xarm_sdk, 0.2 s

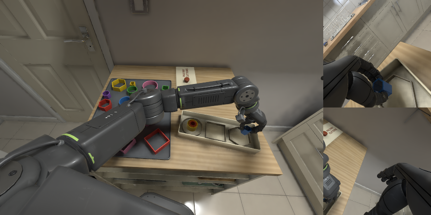R 466 -295 321, 0 0 -100, 100 0 0, 81, tips 13 -10 103, 18 89 104, 3 90 105, -11 90 102, -24 88 86. L 478 -215 77, -1 0 -100, -8 100 0, 21, tips 13 -23 104, 20 -56 105, 5 -56 105, -8 -35 47, -18 -35 43. Base. Head 18 51. Camera 126 22 529, 60 20 -77, 32 -95 0
right.set_servo_cartesian([466.3, -294.6, 320.7, -179.8, -0.1, 90.0])
right.set_gripper_position(850)
right.move_thumb(12.5, -10.3, 103.3)
right.move_index(17.8, 89.0, 104.3)
right.move_middle(3.3, 89.6, 105.3)
right.move_ring(-10.6, 89.9, 102.2)
right.move_little(-23.7, 87.8, 85.8)
left.set_servo_cartesian([478.3, -214.7, 76.8, -179.9, -0.3, -175.7])
left.set_gripper_position(225)
left.move_thumb(12.8, -22.6, 104.4)
left.move_index(19.5, -56.4, 105.0)
left.move_middle(5.2, -56.5, 105.1)
left.move_ring(-8.2, -35.3, 47.2)
left.move_little(-18.2, -34.8, 43.1)
base.move(0.0, 0.0, 0.0)
head.move(18.4, 50.6)

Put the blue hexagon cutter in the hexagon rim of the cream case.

right.set_servo_cartesian([466.4, -295.0, 320.5, -179.9, -0.1, 90.0])
left.set_servo_cartesian([478.3, -214.4, 74.9, -180.0, 0.0, -175.7])
left.set_gripper_position(67)
left.move_thumb(13.8, -36.2, 100.5)
left.move_index(18.9, -50.1, 103.3)
left.move_middle(4.5, -50.2, 102.4)
left.move_ring(-8.2, -35.5, 46.9)
left.move_little(-17.9, -34.8, 43.1)
base.move(-0.1, -0.1, 0.0)
